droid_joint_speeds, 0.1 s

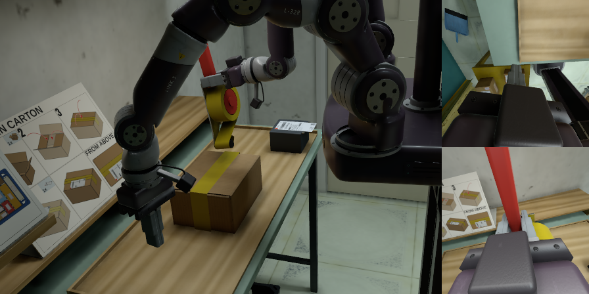R joints -12 10 44 125 25 -75 -1, 483 -189 349, 95 -21 -24, -21 -98 1, 26. L joints 27 25 36 80 0 38 -48, 431 380 223, -1 0 -100, -36 -93 1, 0. Torso joints 789. Base. Camera 69 1061 740, 28 -87 -41, -96 -26 -9

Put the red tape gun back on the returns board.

[0.31, 0.03, -0.10, -0.12, -0.07, 0.62, 0.83, 0.83, 0.00, 0.00, 0.00, 0.00, 0.00, 0.00, 0.00, 1.00, 0.000, 0.000, 0.000, 0.00]
